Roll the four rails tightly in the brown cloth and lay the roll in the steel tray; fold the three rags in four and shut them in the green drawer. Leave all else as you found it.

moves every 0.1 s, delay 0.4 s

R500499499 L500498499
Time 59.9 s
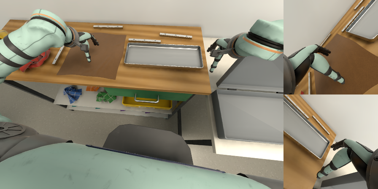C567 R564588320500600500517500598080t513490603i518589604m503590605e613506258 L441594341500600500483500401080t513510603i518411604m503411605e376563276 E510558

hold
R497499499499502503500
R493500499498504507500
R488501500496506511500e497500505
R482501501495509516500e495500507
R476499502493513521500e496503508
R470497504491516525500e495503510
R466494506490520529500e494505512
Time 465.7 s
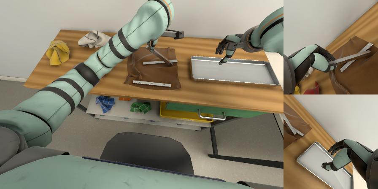C564 R573582325500600500515500599039t512514604i518566605m503566605e623557254 L508584343499600500506500400008t513470604i518450606m503449605e447576306 E508555

L511490499e507484504
L510492499e508488502
L510493499t501488496i499508497m501504499e508489502
L510493499e509490502
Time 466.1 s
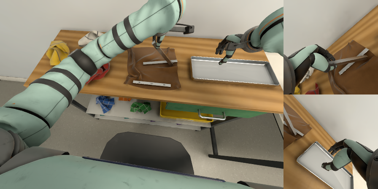C564 R573582325500600500515500599039t512514604i518566605m503566605e623557254 L514580343499600500506500400008t513470604i518450606m503450605e449566310 E508555

L510493499m501505498
L509493499
L505491499
L501488499e501488502
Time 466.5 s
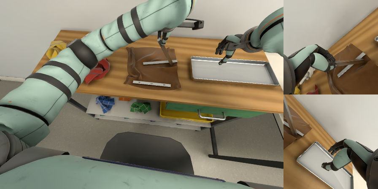C564 R573582325500600500515500599039t512514604i518566605m503566605e623557254 L519577343499600500506500400005t513468604i518452605m503449605e451561311 E508555

L498486499i500502499m500506497e498484503
L498485498e498484503
L499486498e499485502
L496486499e496486502
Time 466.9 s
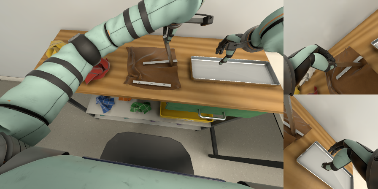C564 R572582325500600500515500599039t512514604i518566605m503566605e623556254 L523574343500600500506500400003t514468603i518455604m504449605e454556311 E508555

L483489500500501499500e482489504
L468492501500502499500
L460493502500503500500
L459493502500503500500
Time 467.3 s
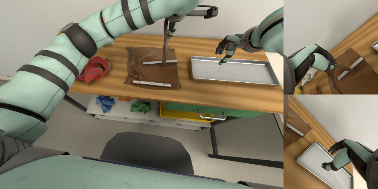C564 R572582325500600500515500599039t512514604i518566605m503566605e623557254 L523570343500600500506500400002t514467603i518455603m504449605e454551312 E508555

L460493501500503500500t498492497m500507497e466507498
L461493501499503501500i500500501e467509496
L461494502499503501500
L461494502500503500500
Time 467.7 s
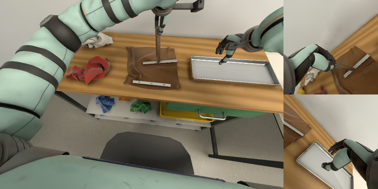C564 R572581325500600500515500599039t512514604i518566605m503566605e623556254 L511567344500600500503500400002t514467603i518455603m503449605e441548314 E508555

L461494502500503500500
L461494502500503501500t497492497i500502499m501508497e471509490
L461493501500503501500e474510489
L461493501500503500500
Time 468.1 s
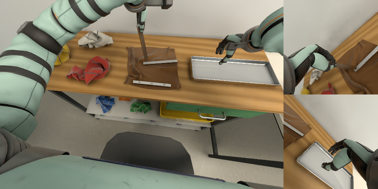C564 R573582325500600500515500599039t512514604i518566605m503566605e623556254 L495565346500600500498500400002t514466603i518454604m503449605e426550312 E508555

L462494502500503500500
L462494502500503501500i499500500
L462494502499503501500e478508486
L465494501499502500500e482509486
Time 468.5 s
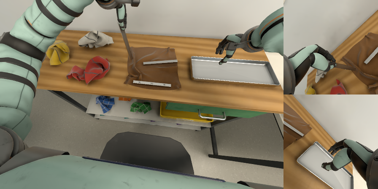C564 R573582325500600500515500599039t512514604i518566605m503566605e624557254 L478563347500600501493501400002t514467603i518455604m503449606e412554308 E508555

L478496500500501500500e489505491
hold
L500498499m501509496
hold
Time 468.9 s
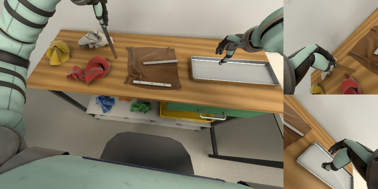C564 R573581325500600500515500599039t512514604i518566605m503566605e624557254 L459561349500600500488500401002t514467603i517455604m503449606e398558299 E508555

hold
hold
Rt500499500i499501500m500499500
Rt500494501i498507501m500492497
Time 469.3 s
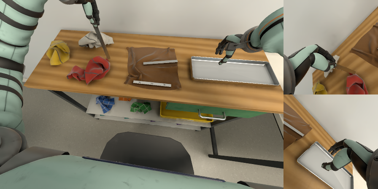C564 R573582325500600500515500599039t512514604i518566605m503566605e624557254 L455561349500600500487500401002t513467603i517455604m503449606e397559299 E508555

Rt500486501i497515501m501478483
Rt500480499i496519499m501473467
Rt501482498i497516497m501481463
hold
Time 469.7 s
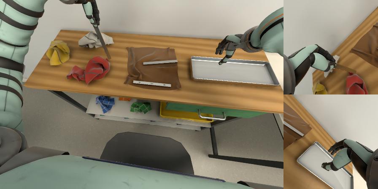C564 R573582325500600500515500599040t512513604i518566605m503566605e624557254 L456561349500600500487500401002t513467603i517455604m504449606e397558299 E508555

Rt500494499m501499490
Rm501499496
Lt497491496m500509495
R496500500t500503501i499498501
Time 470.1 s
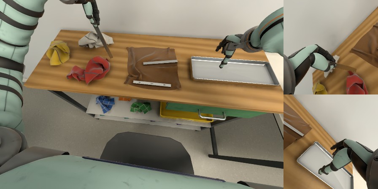C564 R573582325500600500515500599053t512495604i514585605m504538574e624557254 L456561349500600500487500401002t513467603i517455604m504449606e397558299 E508555

R481503505500498500500
R466506510500496500500i499495502
R460508512500496500500i500494502
R459508511500496500500t500507502i500488503m500500498
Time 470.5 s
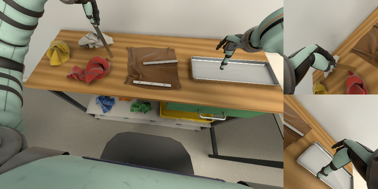C564 R573582325500600500515500599061t512489603i513589603m505536563e624557254 L456561349500600500487500401002t513467603i517455604m504449606e397558299 E508555

R459508511501496500500t500505500i500497500m500501500
R460508510501496501500t500504501i500498500
R460507510501496501500t500509502i500494501m500500499
R460507511501496500500t500502499i500503498m500500501e468513523
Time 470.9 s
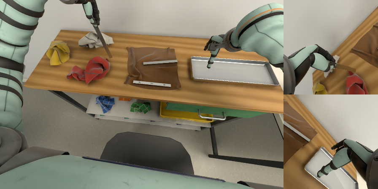C564 R560585329500600499510501599056t513492604i512585605m506536562e617560264 L456561349500600500487500401002t513467603i517455604m503450605e397558299 E508555

R460508512500496500500t500501499i500505498
R460508511500496501500t500500498i500503498
R460508511501496501500i500497498 Lt496491497
R461508511501496500500t500503500
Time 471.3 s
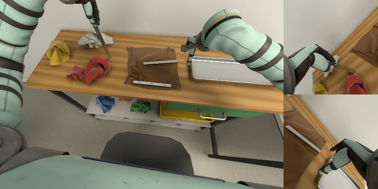C564 R543589335500600500504500600045t513498606i513576607m506537562e605564276 L456561349500600500487500401002t513467603i517455604m503450605e397558299 E508555

R461508511501496501500t500505500i500500498
R464509510501496501500t500505500i500513499
R475511506t500504500
R485513501t500504500
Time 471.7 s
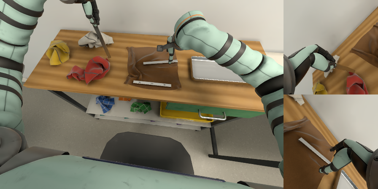C564 R525593340500600499498501600042t513501604i512575607m506537563e590568284 L456561349500600500487500401002t513467603i517455604m503450605e397558298 E508555

R491514500t500504500
R491514500
R491514500t500503500
R491514499
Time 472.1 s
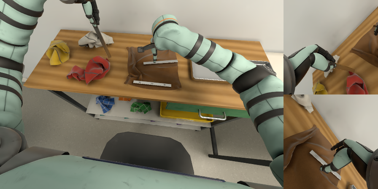C564 R510598345501600499493501600042t513506605i512584605m506537563e577570289 L456561349500600500487500401002t512467604i517455604m503449605e397558298 E508555

R495512499t500502500
R499509499
R502508499t500502500
R501507499
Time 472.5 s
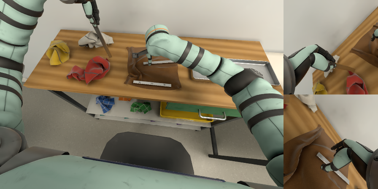C564 R505605346500600500493500600038t513510605i513584605m506537563e573573289 L456561349500600500487500401002t512467604i517455604m503449605e397558298 E508555

R501504498t500502500
R501500498
hold
Rt500498500i500499500
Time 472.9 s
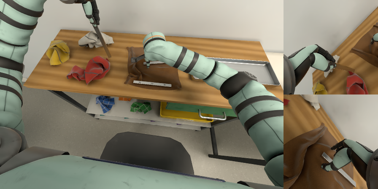C564 R504610346500600500493500600036t513512605i513584605m506537563e571576288 L456561349500600500487500401002t512467604i517455604m503449605e397558298 E508555

Rt500506499i500491502m500500498
Rt501514498i501483503m500500497
Rt501518496i501482501
Rt501515497i501485500m500500497
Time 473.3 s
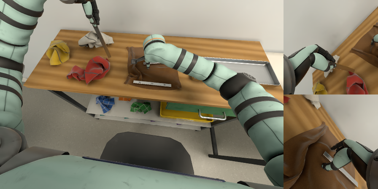C564 R504612346500600500493500600034t513513604i513584605m506537563e571576288 L456561349500600500487500401002t512467604i517455604m503449605e397558298 E508555

Rt501510497i501489498m500500497
Rt501513497i502480493
Rt499489503i499495497m500500504
Rt498484504
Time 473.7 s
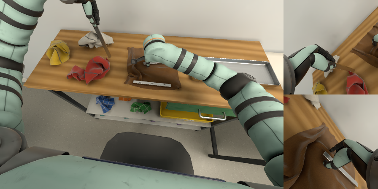C564 R504612346500600500493500600016t514524603i513569608m506537560e571576288 L456561349500600500487500401002t512467604i517455604m503449605e397558299 E508555

Rt498484503i498500499
Rt499493501i499501500
Rt500501500i500501501
hold
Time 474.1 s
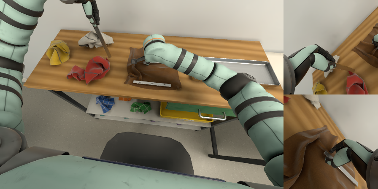C564 R504612346500600500493500600003t514531602i514557605m506537558e571576288 L456561349500600500487500401002t512467604i517455604m503449605e397558298 E508555

Lt498490496
hold
R501497499
R502495499
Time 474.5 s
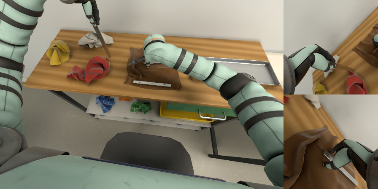C564 R504612346500600500493500600016t512519605i513558605m506537562e571576288 L456561349500600500487500401002t512467604i517455604m503449605e397558298 E508555

R502494498t500502500i500499500
R501497498
R501500499i500498500
R501501499t501507498i501492498m500500499
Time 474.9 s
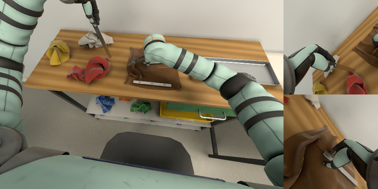C564 R504611346500600500493500600014t513520604i513558605m506537562e571576288 L456561349500600500487500401002t512467604i517455604m503449605e397558298 E508555

Rt500503499i500497499m499500500
Rt500500501i499500500
Rt499496501i499501501
Rt500497501i500498501
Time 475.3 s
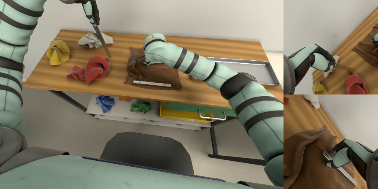C564 R504611346500600500493500600012t513522604i513556605m506537562e572576288 L456561349500600500487500401002t512467604i517455604m503449605e397558298 E508555

Ri501496500
Ri501494500
Ri501494500
Ri500494500
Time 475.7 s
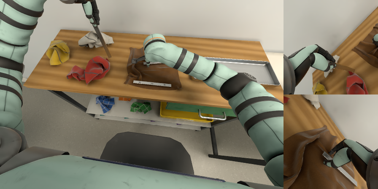C564 R504611346500600500493500600010t513522605i513554605m505537562e572576288 L456561349500600500487500401002t512467604i517455604m503449605e397558298 E508555

Ri500494500
Ri501493499
Ri501492498
Ri501491498
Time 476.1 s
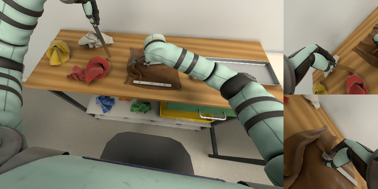C564 R504611346500600500493500600009t513522605i514549606m505537562e572576288 L456561349500600500487500401002t512467604i517455604m503449605e397558298 E508555

hold
Rt500509499
Rt501518496i502487495m501500498
Rt502526493i504480491m501500497
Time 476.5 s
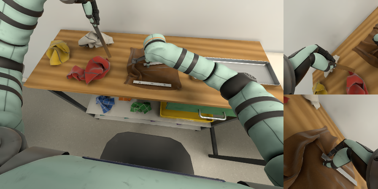C564 R504611346500600500493500600009t513519605i514545606m505537562e572576288 L456561349500600500487500401002t512467604i517455604m503449605e397558298 E508555

Rt502527491i504478489
Rm500500497
R501499499
Ri504477489m500500497
Rt503525492
